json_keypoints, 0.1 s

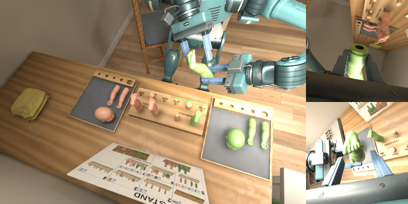R 444 56 358, 55 46 -70, -5 -82 -58, 57. L 460 97 307, -13 -84 -53, 99 -10 -9, 36. Base. Camera 803 59 755, -39 -21 -90, -32 95 -8
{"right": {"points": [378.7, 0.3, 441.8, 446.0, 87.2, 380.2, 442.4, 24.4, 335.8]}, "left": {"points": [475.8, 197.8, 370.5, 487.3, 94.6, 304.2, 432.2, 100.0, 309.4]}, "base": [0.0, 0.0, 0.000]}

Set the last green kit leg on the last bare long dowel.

{"right": {"points": [389.6, 8.9, 427.7, 456.9, 96.0, 366.2, 453.3, 33.2, 321.7]}, "left": {"points": [475.8, 197.7, 370.6, 469.6, 96.3, 306.0, 449.8, 98.2, 307.9]}}
